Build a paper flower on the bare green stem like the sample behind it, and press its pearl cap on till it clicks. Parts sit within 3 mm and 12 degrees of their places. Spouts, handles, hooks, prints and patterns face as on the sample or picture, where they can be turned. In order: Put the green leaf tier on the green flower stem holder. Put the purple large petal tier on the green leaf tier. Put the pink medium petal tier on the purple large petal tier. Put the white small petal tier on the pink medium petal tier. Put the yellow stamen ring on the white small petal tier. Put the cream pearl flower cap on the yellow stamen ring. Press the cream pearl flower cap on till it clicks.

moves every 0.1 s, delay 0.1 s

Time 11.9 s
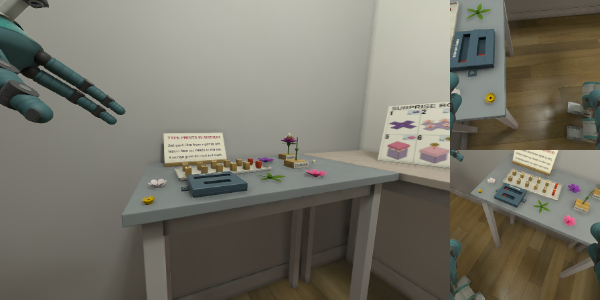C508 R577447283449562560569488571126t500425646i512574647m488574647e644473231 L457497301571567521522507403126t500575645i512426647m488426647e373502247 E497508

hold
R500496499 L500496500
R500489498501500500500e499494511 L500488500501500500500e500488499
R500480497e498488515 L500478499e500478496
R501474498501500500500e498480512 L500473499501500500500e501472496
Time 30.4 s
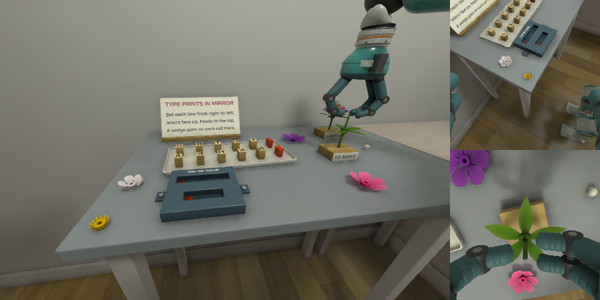C526 R579524345500600500600500493020t500481630i512518630m488518630e620475283 L429494266558567546557507418126t500575645i512426647m488426647e373498182 E483526

R479488527500487500500t500501500i500499500m500499500
R473503535500482500500t500502499i500498499m500498499
R471518537500479500500t500503499i500497499m500497499
R472529535501477500500t500499500i500500501m500500501
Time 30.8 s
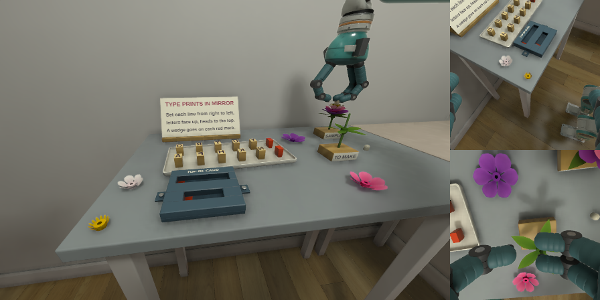C526 R569521357500600499599500515016t500484629i512516630m488516630e605477295 L429494266558567546558507418126t500575645i512426647m488426647e373498182 E483526

R476536531501478500500t500501500i500499500m500499500
R481539525501482500500t500498501i500501501m500500501
R486535518501488500500
R492527510501494500500
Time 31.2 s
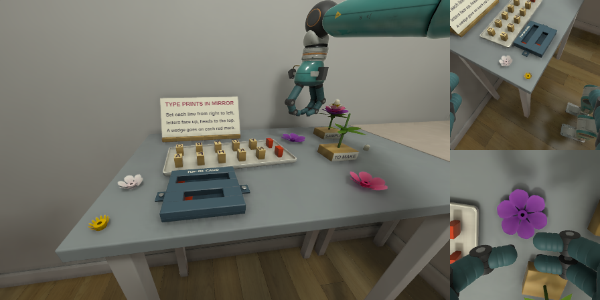C526 R560536369500600499590500543014t500484629i512515630m488516630e589483301 L429494266558567546557507418126t500575645i512426647m488426647e373497182 E483526

R497516505
R500507501501499500500
R500502500
hold
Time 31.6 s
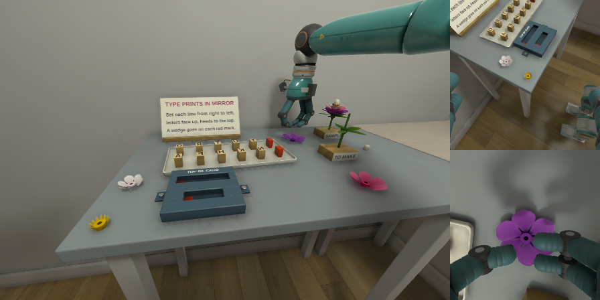C526 R559542371500600500588500547015t500483629i512516630m488515631e587484302 L429494266558567546557507418126t500575645i512426647m488426647e373498182 E483526

hold
R500508499
R501516498
R501520498
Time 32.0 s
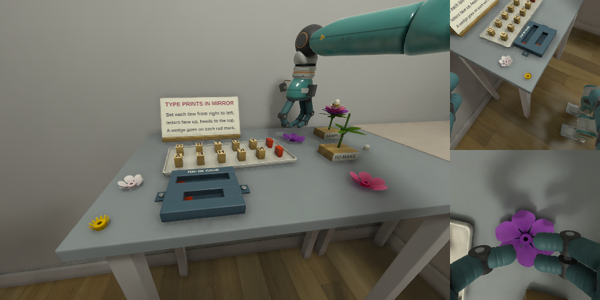C526 R558544371500600500588500547015t500483629i512516630m488515631e588486301 L429494266558567546557507418126t500575645i512426647m488426647e373498182 E483526

R501519500
R500515500
R500511500
hold
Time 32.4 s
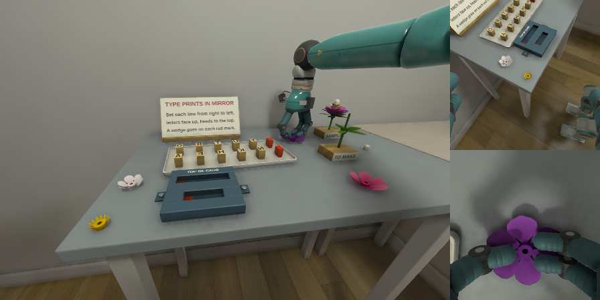C526 R559552370500600500588500547015t500483629i512516630m488515631e587489301 L429494266558567546557507418126t500575645i512426647m488426647e373498182 E483526

R500502500
Rt500504500i500496500m500496500
Rt500505500i500495500m500495500
hold
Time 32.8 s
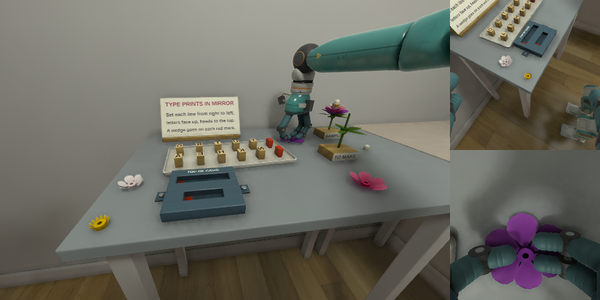C526 R559552370500600500588500547012t500485629i512514630m488514630e586489301 L429494266558567546557507418126t500575645i512426647m488426647e373498182 E483526

Rt500499500i500501500m500501500
Rt500501499i500501500m500499499
Rt500502498i500500499m500498498
Rt500501499m500499499 L500500500
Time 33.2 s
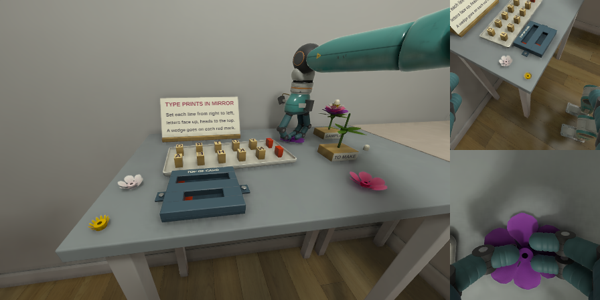C526 R559552370500600500588500547009t500486629i512512630m488513630e586489301 L429494266558567546557507418126t500575645i512426647m488426647e373498182 E483526

Rm500498500
Rt500501500
hold
hold
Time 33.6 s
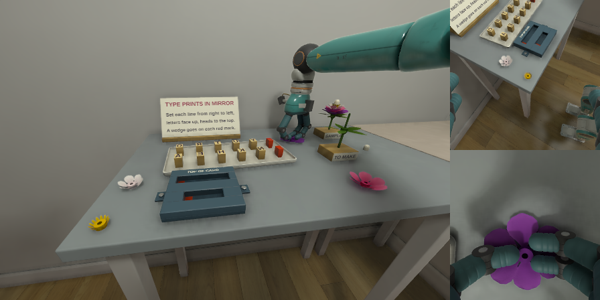C526 R559552370500600500588500547009t500486629i512512629m488512630e586489301 L429494266558567546557507418126t500575645i512426647m488426647e373498182 E483526

R500495500
R501487499
R502476497500502500500
R504467493500504500500
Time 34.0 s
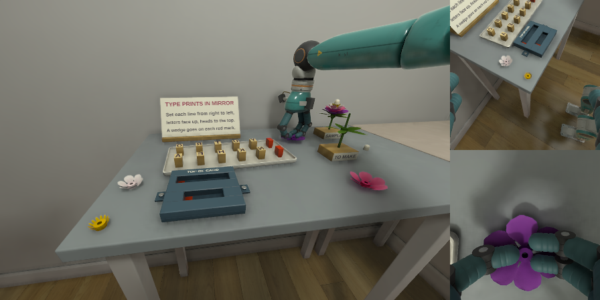C526 R559549370500600500589500546009t500486629i512512629m488512631e589487301 L429494266558567546557507418126t500575645i512426647m488426647e373498182 E483526

R508458487500507500500
R511452482500511500500
R515453476499513500500e530485489
R518458470499513501500
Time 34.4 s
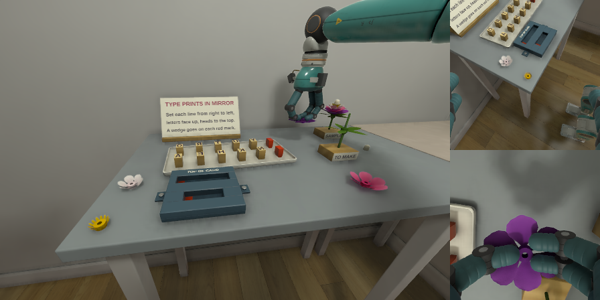C526 R563530364500600501594499534009t500486629i512512629m488512631e600479297 L429494266558567546557507418126t500575645i512426647m488426647e373498182 E483526

R522468463499513500500t500502499i500499500m500498499
R526477459499513500500m500497499
R526491457499511500500
R525500459499509500500t500503499i500499500m500497498
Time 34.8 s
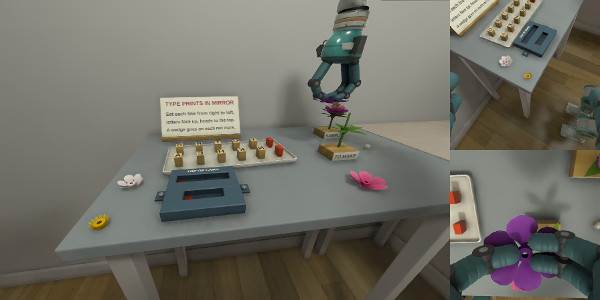C526 R573517347500600501599500515008t500486629i512511629m488512631e618473286 L429494266558567546557507418126t500575645i512426647m488426647e373497182 E483526

R519505469i500499500m500496498
R512505479499502500500
R505503490
Rt500502499m500497498
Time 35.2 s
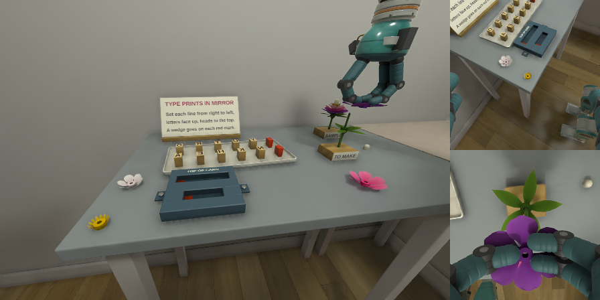C526 R580519335501600500600499509008t500487630i512510629m488512631e626470277 L429494266558567546557507418126t500575645i512426647m488426647e373498182 E483526

hold
hold
R500500508500501500500i500500501
R500500516
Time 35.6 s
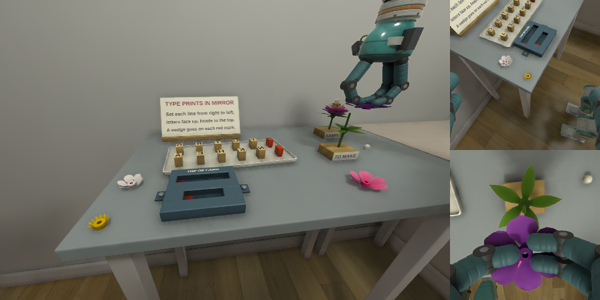C526 R580519336500600500600500509008t500487630i512510629m488512631e625470278 L429494266558567546557507418126t500575645i512426647m488426647e373497182 E483526

R499502520500502500500
R498504519500502501500
R499505513
R500507507500501500500
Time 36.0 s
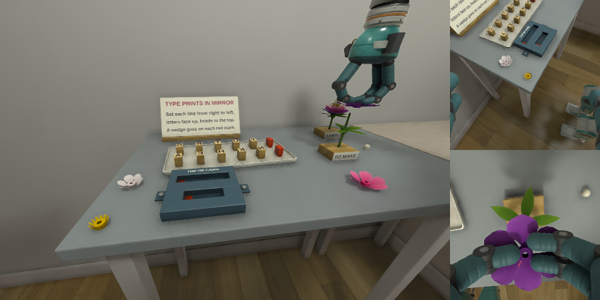C526 R579520343500600500600500506008t500487630i512510630m488513631e621473282 L429494266558567546557507418126t500575645i512426647m488426647e373497182 E483526

R500506503
R500505501
R500505500
R500505500
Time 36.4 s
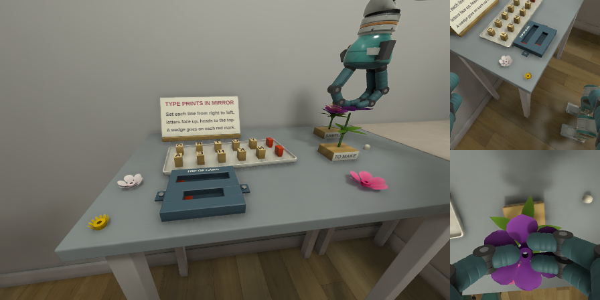C526 R579522345500600500600500505008t500487630i512510630m488513631e621474283 L429494266558567546557507418126t500575645i512426647m488426647e373497182 E483526

R500505500
R500507500
R500513500
R500517500
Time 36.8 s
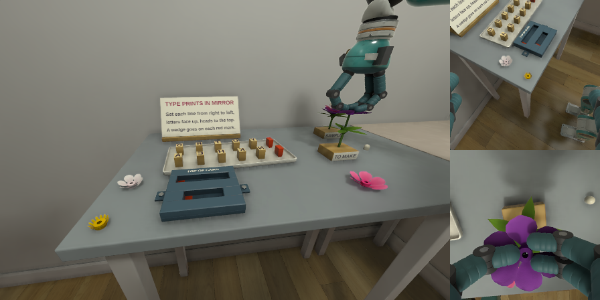C526 R579525345500600500600500506007t500487630i512510630m488512631e621476283 L429494266558567546557507418126t500575645i512426647m488426647e373497182 E483526

R500517500
R500513500
R500507499
R500502500
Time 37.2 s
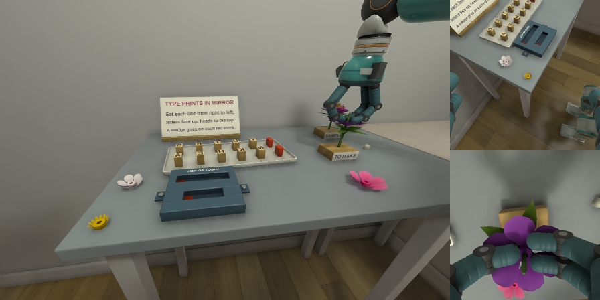C526 R579532344500600500600500506007t500487630i512510630m488512630e621478282 L429494266558567546557507418126t500575645i512426647m488426647e373497182 E483526

hold
hold
Rt500501499m500498499
Rt500501500m500499500
Rt500499500i500501500m500501500
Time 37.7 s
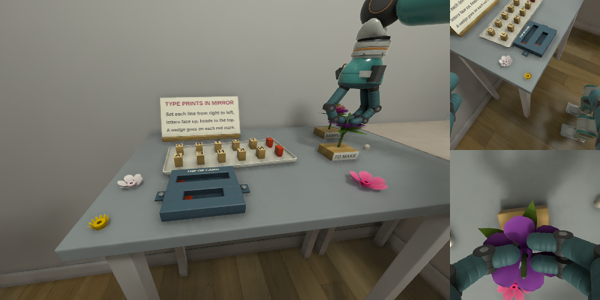C526 R579532345500600500600500506007t500487630i512510630m488512631e621478282 L429494266558567546557507418126t500575645i512426647m488426647e373497182 E483526

Rt500498500i500503500m500502500
Rt500496500i500504500m500504500
Rt500495500i500506500m500505500
Ri500505500
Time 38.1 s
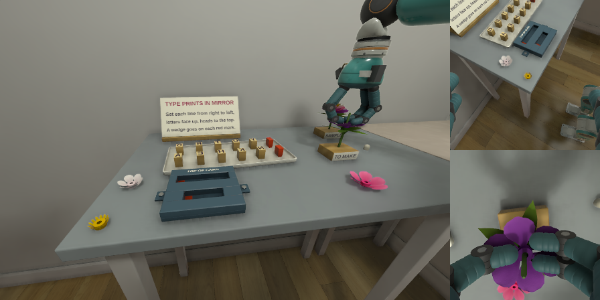C526 R579532345500600500600500506014t500483630i512513630m488515631e621478282 L429494266558567546557507418126t500575645i512426647m488426647e373497182 E483526

Rm500502500
hold
hold
hold
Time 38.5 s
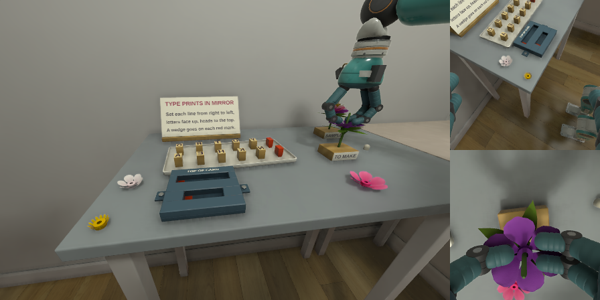C526 R579532345500600500600500506019t500481630i512517630m488517631e621478282 L429494266558567546557507418126t500575645i512426647m488426647e373497182 E483526

R500498500
R500496500
R500495500
R500495500
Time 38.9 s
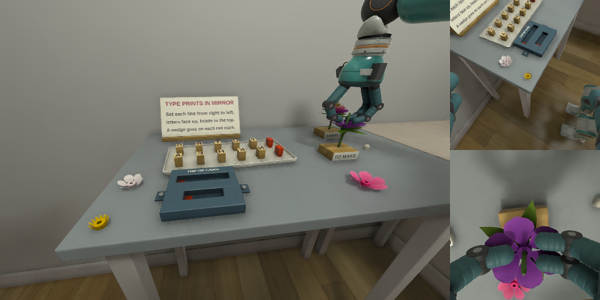C526 R579530345500600500600500506019t500481630i512517630m488517631e621477282 L429494266558567546557507418126t500575645i512426647m488426647e373497182 E483526

R500493500
R500490500
R500483499
R499477496500499500500t500502500
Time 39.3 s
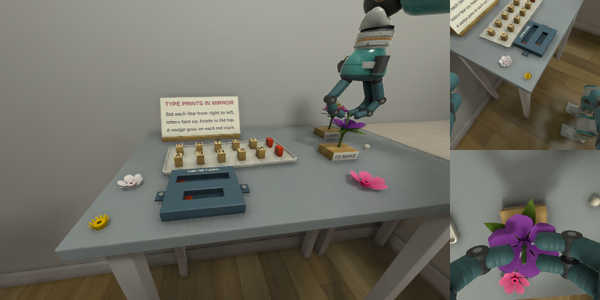C526 R579526344500600500600500505019t500481630i512517630m488517631e621475282 L429494266558567546557507418126t500575645i512426647m488426647e373497182 E483526

R497478484500496500500t500504499i500499500m500498499
R495484470500493500500t500502500m500498500
R493498460500489500500t500502499m500499499
R492512455500487500500t500503498i500498499m500498499
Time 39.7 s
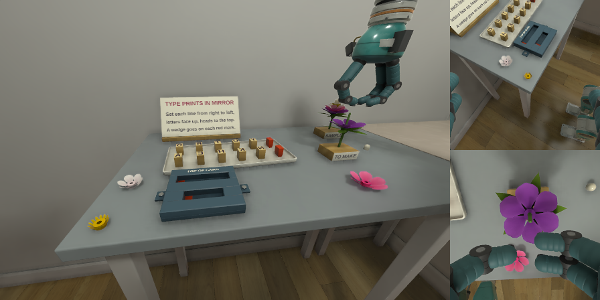C526 R577519333500600501599500516015t500484629i512516630m488516630e626470277 L429494266558567546557507418126t500575645i512426647m488426647e373497182 E483526

R492525457499486500500t500499500i500499500m500500501
R493532462499486500500m500500501
R494536468499488500500i500500501
R496534475500491501500t500499501
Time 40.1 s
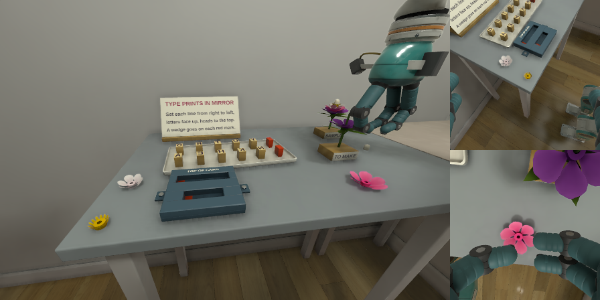C526 R574532316500600500594500535015t500484629i512515630m488516631e632468269 L429494266558567546557507418126t500575645i512426647m488426647e373497182 E483526

R497528484500495501500
R498519492500498500500
R499510497
hold
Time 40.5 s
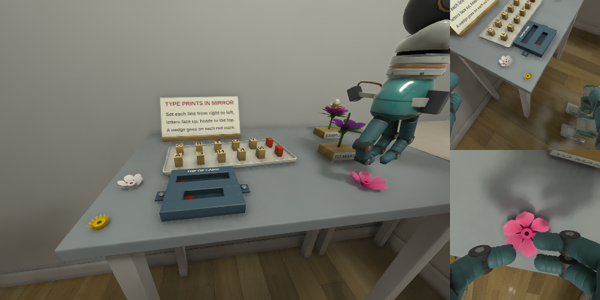C526 R573541312500600500592500540015t500483629i512515631m488516631e633471268 L429494266558567546557507418126t500575645i512426647m488426647e373497182 E483526

hold
hold
hold
hold
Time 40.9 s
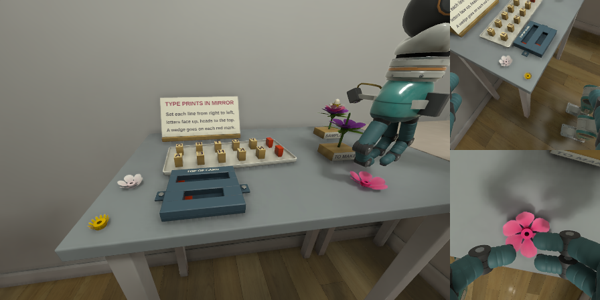C526 R573541312500600500592500540015t500483629i512515631m488516631e633471268 L429494266558567546557507418126t500575645i512426647m488426647e373497182 E483526

R500508502
R501517503
R501522502
R500521501
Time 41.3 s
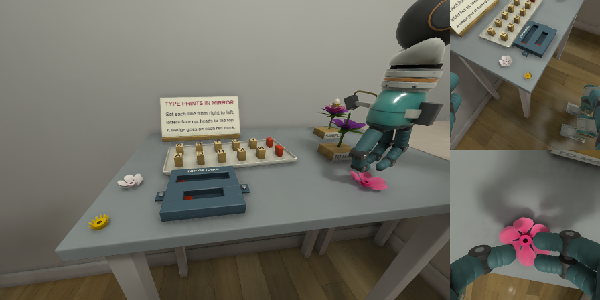C526 R574547313500600500592500540015t500483629i512515631m488516631e632474268 L429494266558567546557507418126t500575645i512426647m488426647e373497182 E483526

R500516500
R500510500
R500506500
hold
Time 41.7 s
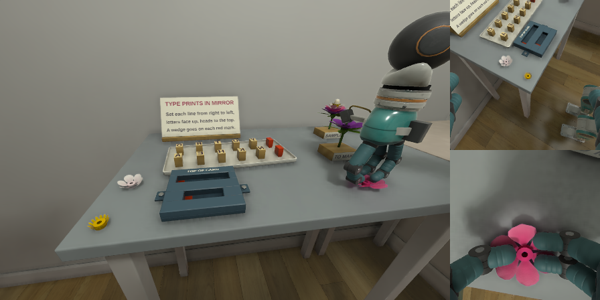C526 R573552313500600500592500540015t500483629i512515631m488516631e632478269 L429494266558567546557507418126t500575645i512426647m488426647e373497182 E483526

hold
Rt500504500i500496500m500496500
Rt500505500i500495500m500495500
Rt500501500i500495500m500495500
